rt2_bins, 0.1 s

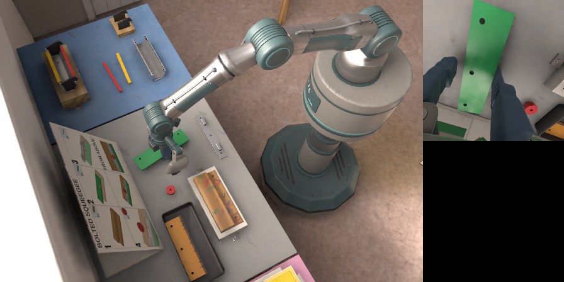R 735 208 871, 0 0 -100, -51 86 0, 67. Base. Camera 665 822 2111, -7 -46 -88, -99 12 1

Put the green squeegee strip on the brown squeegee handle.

0 128 128 128 127 128 128 177 128 128 128
